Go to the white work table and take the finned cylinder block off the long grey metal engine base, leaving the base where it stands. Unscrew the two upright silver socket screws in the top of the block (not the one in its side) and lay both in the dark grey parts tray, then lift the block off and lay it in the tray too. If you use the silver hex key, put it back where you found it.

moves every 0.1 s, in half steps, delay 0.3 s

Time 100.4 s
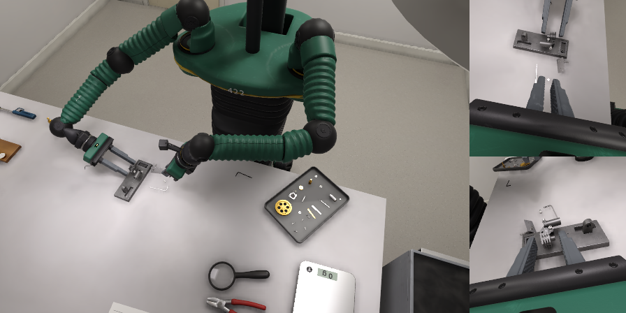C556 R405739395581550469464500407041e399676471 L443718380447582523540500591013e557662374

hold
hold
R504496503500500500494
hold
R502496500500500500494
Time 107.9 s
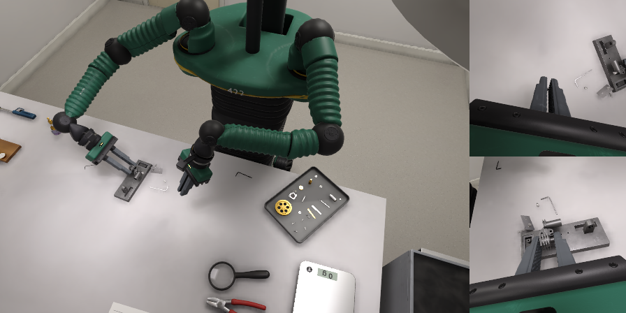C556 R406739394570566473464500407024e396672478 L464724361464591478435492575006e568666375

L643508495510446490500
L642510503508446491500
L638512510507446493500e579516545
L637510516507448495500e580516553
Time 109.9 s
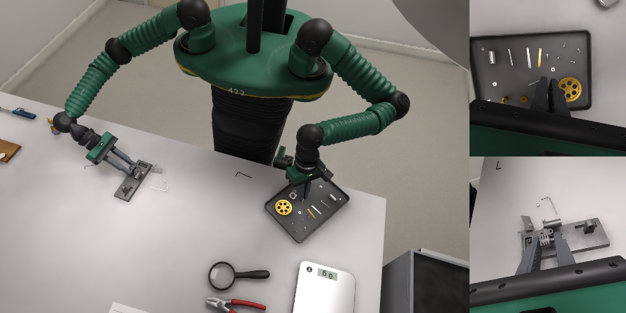C556 R406739394570566473464500407024e396673478 L557733361508598481408500462006e620671410

L502520502
L500512502
L502508500
L499510504
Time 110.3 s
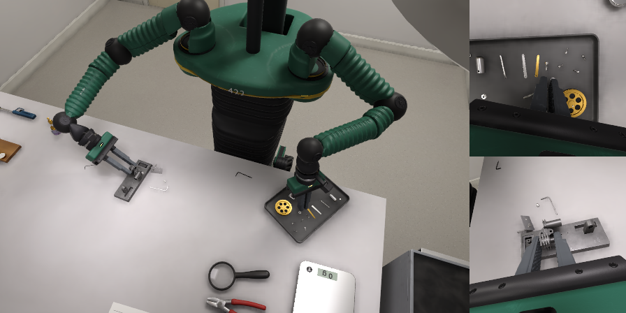C556 R406739394570566473464500407024e396673478 L558742358508598480408500461006e619674412

L502506502
L502502502
L502498500500500500510
hold
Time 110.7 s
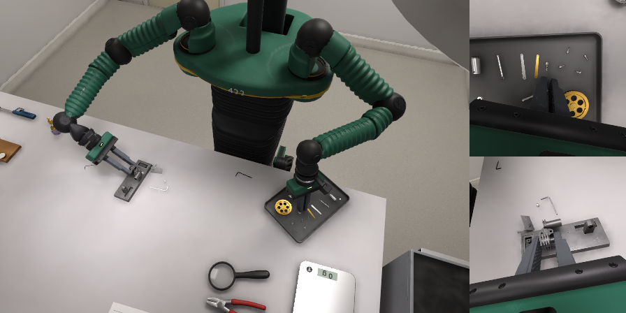C556 R406739394570566473464500407024e396673478 L558745358508598480408500461006e619674412

hold
hold
hold
L502488502e500504502
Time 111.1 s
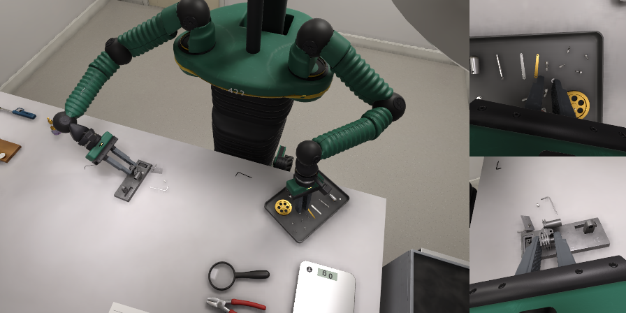C556 R406739394570566473464500407024e396673478 L558745358508598480408500461016e619674412

L501476504
L499464508
L496456513
L492452523
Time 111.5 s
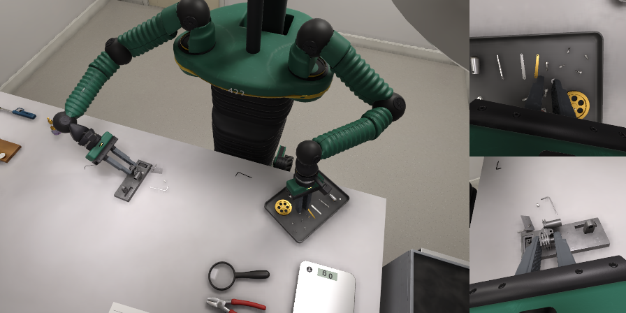C556 R406739394570566473464500407024e396673478 L558744358508598480408500461016e619674412

L489452528
L494468521
L499486508
hold
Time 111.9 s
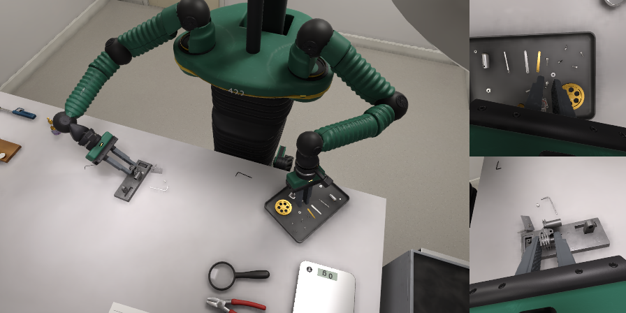C556 R406739394570566473464500407024e396673478 L557736361508598480408499461016e620672411

hold
hold
hold
hold
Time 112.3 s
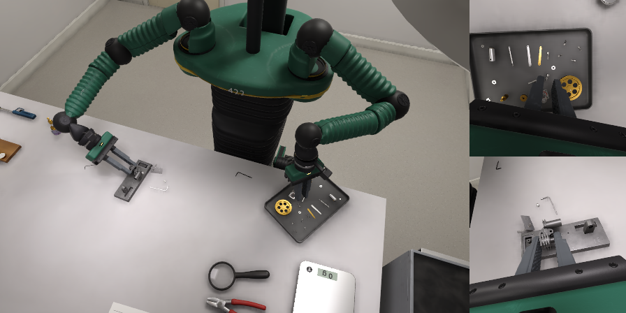C556 R406739394570566473464500407024e396673478 L556732363508598480408500461016e620671411

L500498502
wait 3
R502490502 L530476501
R502482500 L559454500e532476538
R504470501 L573446501e538472549
R506458501 L575448499500498500507e536470549
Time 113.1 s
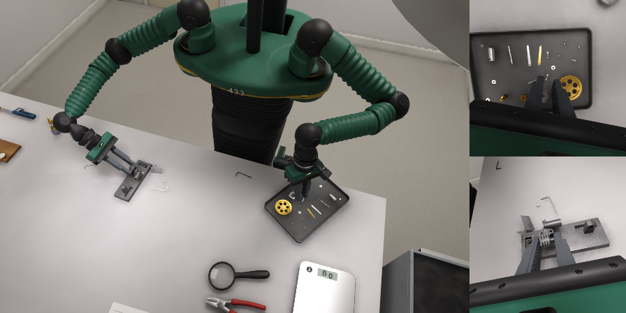C556 R406739394570566473464500407024e396672478 L556732363508598480408500461016e622670412

R511446498 L584456497498496500500e533468555
R519436493 L594462496496494497513e531472564
R547440488 L604472498496490497500e528478572
R577450479500502500500 L612478498495486495511e523482573
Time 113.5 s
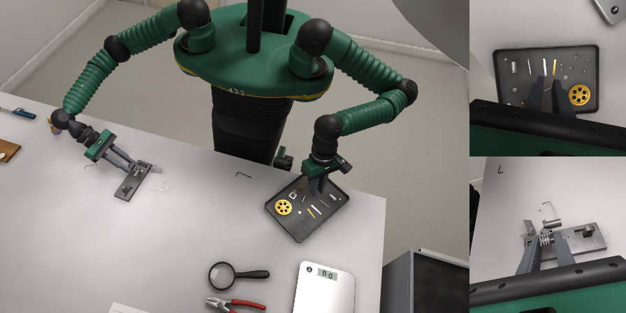C556 R406734394570566472463500407024e395670480 L569722363508598480408499461022e628665420

R604470474500504500500 L616484498493486495500e517484574
R619488470498506498500 L614484496493486495512e512484567
R626496468498508498500 L614484496493486495500e509484563
R617496468 L606484497493486495500e505490552
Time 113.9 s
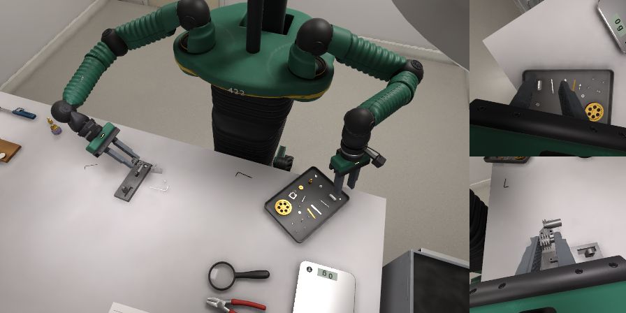C556 R416723391569567472463500407024e394667483 L590716362511597478411500455046e634661435

R577496481498504498500e496492487 L569490500
R530498493e487466492
Re483452493 L502496502
R500498500e482444489 L500496502498498500512
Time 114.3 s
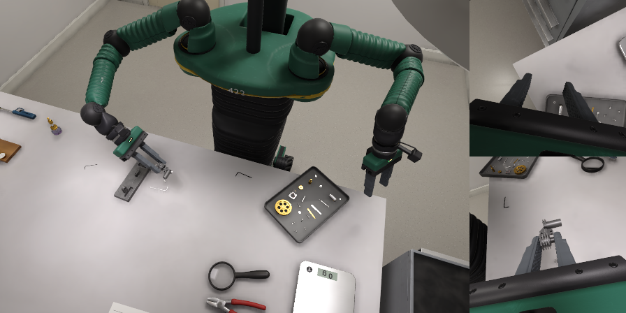C556 R443721384568566469459500409024e394668483 L616713361517595474416500445058e636657450

R538496491500502500500e488458477 L536492500496494497500
R589496479500504502500 L577486500494490497500
R621496473500506502500 L573488501496492497500
R627496474500508500500 L535494500
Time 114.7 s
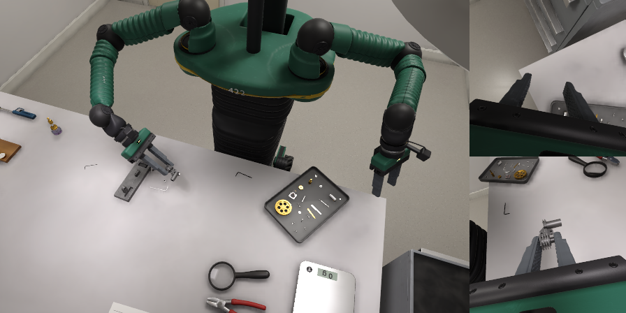C556 R445722383568566468458500409024e391658479 L618713361517595474417500444070e636657451

R626498476498510500500
R626498480498510500500
R627496484498510500500e524444390
R629496493500508500500e534480398
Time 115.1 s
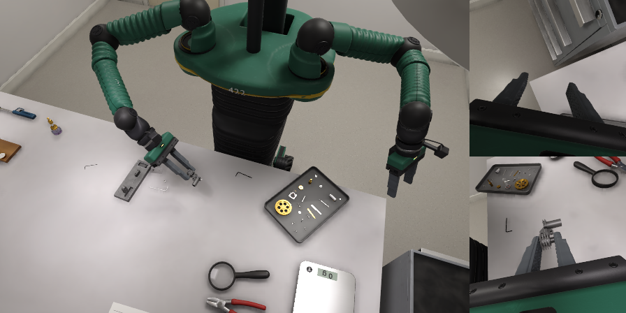C556 R469722377566567466454500411024e391653465 L629712360520594473419500441070e636656454

R633494497500508498500e541554428
R629494497498512498500
R624496498498514500500 L499496504
R626496502498514500500
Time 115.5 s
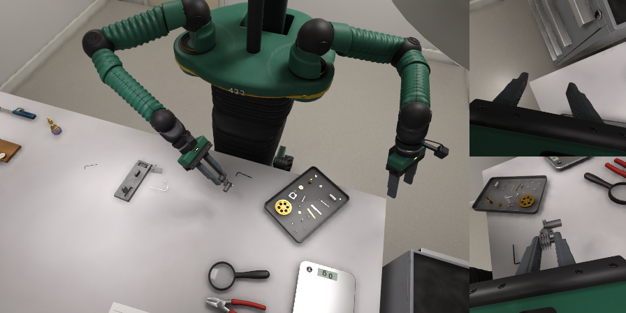C556 R496722374564567462449500414024e398651445 L629712360520594473419500441070e636656454

R625496506498514500500
R624498510498516500500e600558430
R625500514498516502500e607512411
R627498517498514500500e618492409
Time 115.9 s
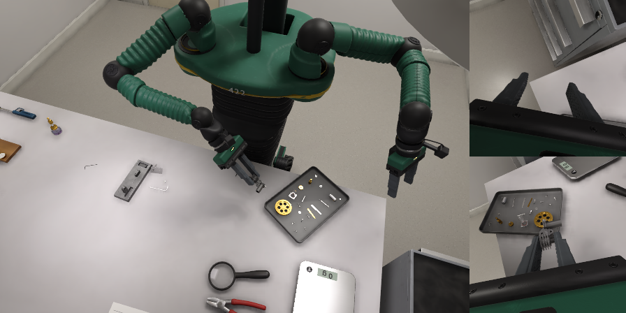C556 R523722374561567457442501419024e414673434 L629712360520594473419500441070e636656454

R625496516498514500500e629492424
R623496516498514500500e635508447
R613508516498512500500e631500460
R595524515498512498500e616500476
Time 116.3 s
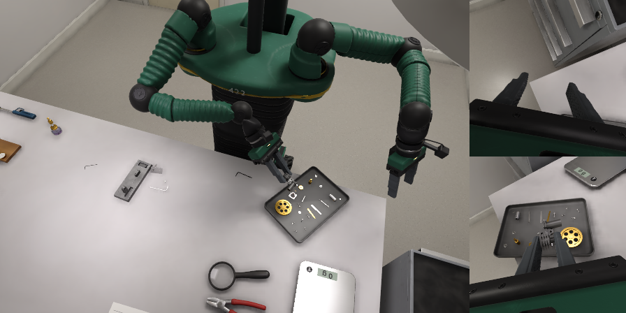C556 R547723376556567452435500424024e431674420 L629712360520594473419500441070e636656454

R559534509498508498500e577502489
R524540504e537500496
R500528500e513496498
R494510499
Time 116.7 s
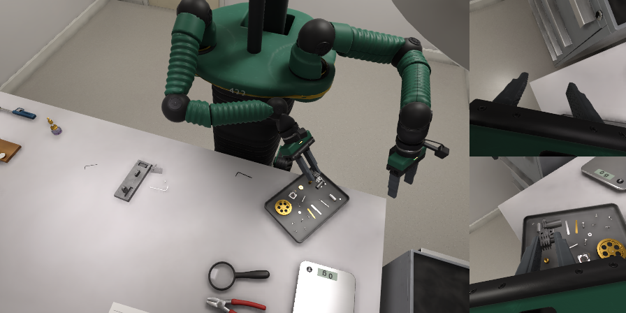C556 R571726379551568447429500430024e457673411 L629712360520594473419500441070e636656454

hold
hold
R500496502
hold
